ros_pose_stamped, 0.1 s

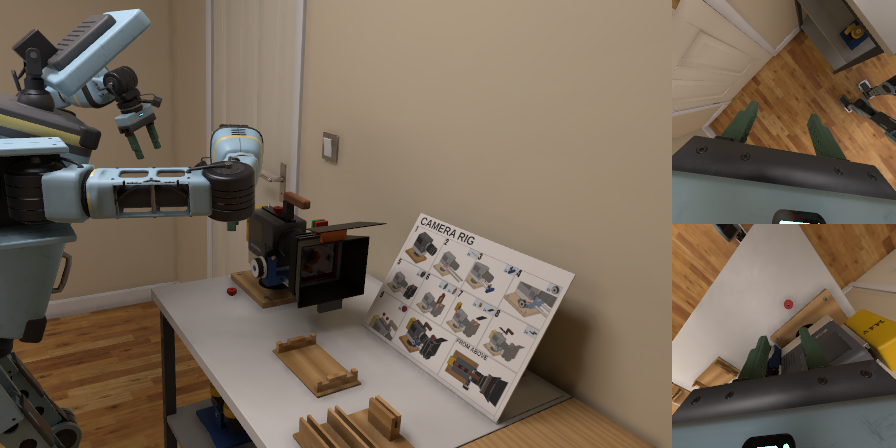R 472 -108 1060, 0 0 -100, 51 86 0, 43. L 387 332 1170, 33 -1 -94, -78 -57 -27, 70. Base. Camera -50 -1344 1474, 53 79 -29, 84 -54 6
right_pose: {position: {x: 0.4720, y: -0.1077, z: 1.0595}, orientation: {x: -0.263, y: -0.965, z: 0.001, w: 0.002}}
right_gripper: {position: 0.0425}
left_pose: {position: {x: 0.3869, y: 0.3319, z: 1.1699}, orientation: {x: -0.873, y: 0.459, z: -0.149, w: 0.074}}
left_gripper: {position: 0.0699}
base: {forward: 0.0000, left: 0.0000, turn_left: 0.000}

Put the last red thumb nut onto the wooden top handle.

right_pose: {position: {x: 0.4581, y: -0.1047, z: 1.0305}, orientation: {x: -0.133, y: -0.991, z: 0.001, w: 0.002}}
left_pose: {position: {x: 0.3869, y: 0.3320, z: 1.1701}, orientation: {x: -0.873, y: 0.459, z: -0.150, w: 0.074}}
base: {forward: 0.0000, left: -0.0001, turn_left: 0.000}
